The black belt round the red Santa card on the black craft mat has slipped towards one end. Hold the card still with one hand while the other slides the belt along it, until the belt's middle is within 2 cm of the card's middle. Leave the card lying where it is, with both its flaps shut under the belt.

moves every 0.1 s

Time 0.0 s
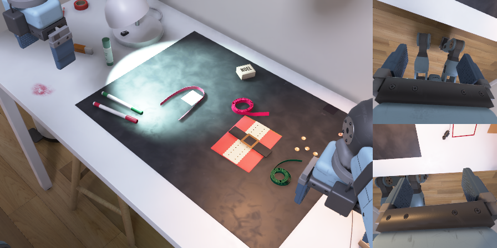C548 R555633326500600500580500440094e548601227 L435616401500600500580500440094e345583442

hold
R499502504 L505503500
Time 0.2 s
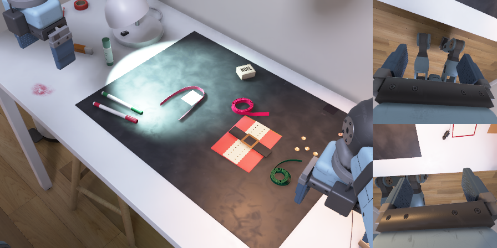C548 R555633326500600500580500440094e548601227 L435616401500600500580500440094e345583442

R498505509501499501500 L512508500499499498500
R497511518501499502500 L522515500498499496500
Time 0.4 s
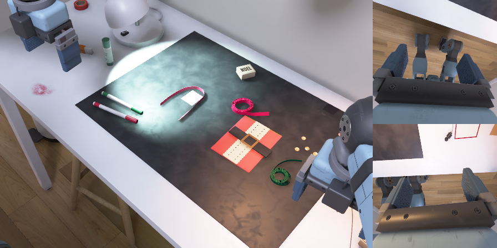C548 R554634329499600501580501440094e548602229 L439619401502600499580498440094e347584442

R496515527502498503500 L532521499497498495500
R495517532502498504500 L539524499496498495500
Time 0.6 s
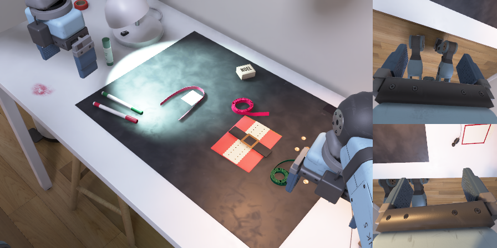C548 R553637334497600502581503441094e549604234 L445622401505600497581495441094e351587441

R494518534502498504460 L543526499496498494460
R493517536502498503460 L544527499497498493460
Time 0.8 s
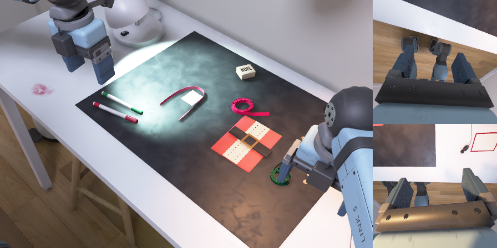C548 R552642343493600503582507443092e549607240 L457629401510599493581488443062e357592440

R494517536503498503460 L544527499497498493460e528518491
R494517536503497503460 L544526499496497493460e528516490
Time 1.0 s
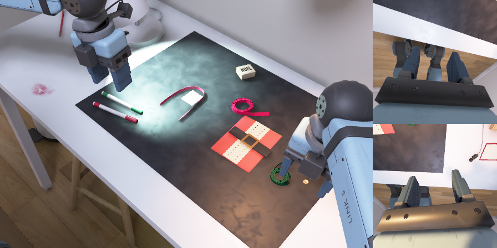C548 R551645349491600505582510444060e549610248 L464634400514599492582484444052e364596438

R494517536503497504460 L545526498496497493460
R493517536502498504460 L545526499496498493470
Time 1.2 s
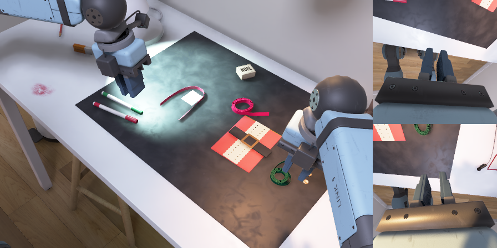C548 R549650359487599507583514447009e548613255 L476641400520597488582477447001e370600435

R493518535502498503500 L544526499496498493500
R494518535503498503500 L544526499497497493500
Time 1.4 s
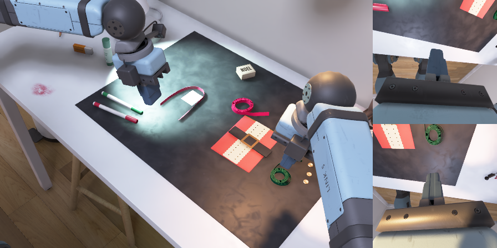C548 R548653365486599507584516448000e547616262 L483645400523596486581473449000e376604432

R494517535503498504500 L544527499497497493500
R494518535503498504500 L544527499496498493500e527516481
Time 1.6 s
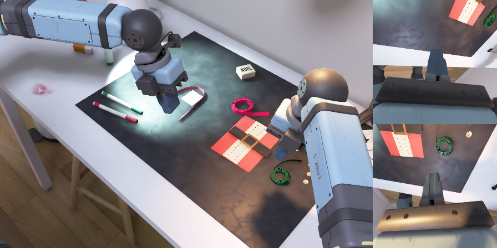C548 R546658375481598510584521450000e545618269 L495653399529594483581466452000e382609428

R494519535503497503500 L544527499496498493500
R494520534503497503500 L543528499497497493500
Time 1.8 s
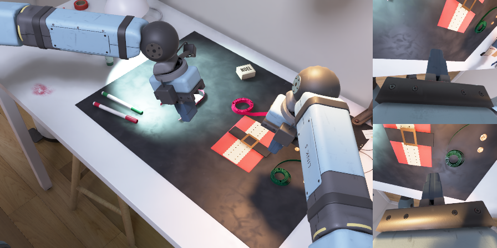C548 R545662383479597511585524452000e543620276 L505659399534592481580461454000e389612423

R494521533502498503500 L542529499497497493500
R494522530502498503500 L538528500497498494500
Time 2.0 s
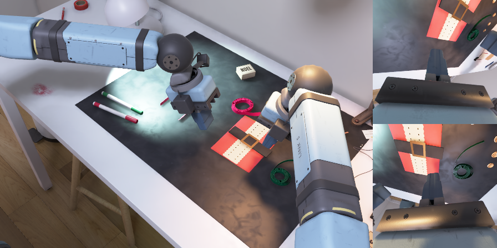C548 R544666388477596512585526454000e540622284 L512664399538590480579457456000e395616417

R495521525502498503500 L533526500497498495500
R497518518502499502500 L525521500498498495500
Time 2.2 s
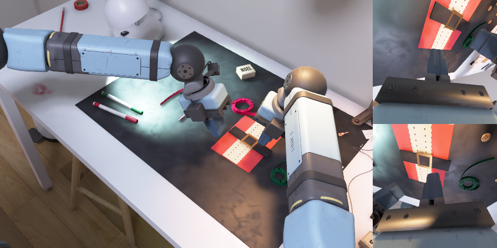C548 R543670394474596513585529455000e537624290 L519670399541589478578454458000e401620411

R498513511502499501500 L516517499498498496500
R499508505 L509510500
